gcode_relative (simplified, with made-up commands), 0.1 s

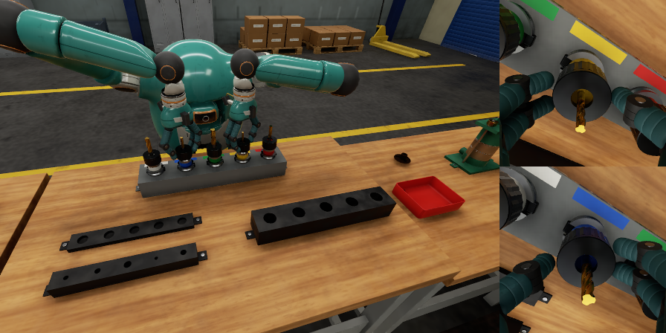R 354 -82 127, -1 0 -100, -56 83 0, 48, tips 0 -33 145, 12 33 146, -12 32 147. L 352 101 127, 0 0 -100, -49 87 0, 48, tips 0 33 145, 12 -32 146, -12 -32 146. Base. Camera 969 -61 549, -74 22 -63, 26 96 3

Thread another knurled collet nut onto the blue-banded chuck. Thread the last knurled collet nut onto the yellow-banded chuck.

T1 G91 G1 X0.2 Y0.4 Z0.4 A0.0 B0.0 C11.3 S54.3
T2 G91 G1 X-0.3 Y-0.6 Z-0.3 A0.0 B0.0 C11.3 S54.8
